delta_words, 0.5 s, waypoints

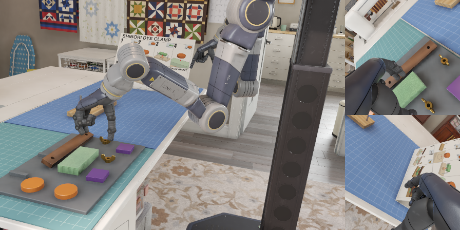R 163 271 1504, 0 100 0, -96 0 28, 72, tips 15 -12 123, 15 105 124, 6 43 75, -9 40 66, -21 39 60. L -181 338 801, 0 100 0, 92 0 -40, 70, tips 15 -5 124, 24 -89 125, 7 -90 125, -10 -40 66, -22 -39 60. Base. Camera 435, 2 32 95, 100 -6 0

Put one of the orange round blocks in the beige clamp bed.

R near 1 open 1t500500500i500500501m500501500r500500500l500500500 L left 34 down 26 near 165 cw 2t500500500i500500500m500500500r500500500l501500499 B500500500
